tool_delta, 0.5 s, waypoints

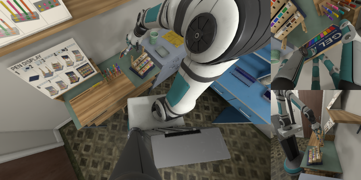R -36 520 573, -35 88 31, -64 -47 61, 3, tips 0 -9 146, 89 -29 145, 6 8 147, -6 8 147, -89 -29 145. Base. Camera 1706, 0 93 36, 100 0 0

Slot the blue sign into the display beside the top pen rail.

R404476490510499498497t500515491i500500500m490487490r509490492l500500500 B500500500
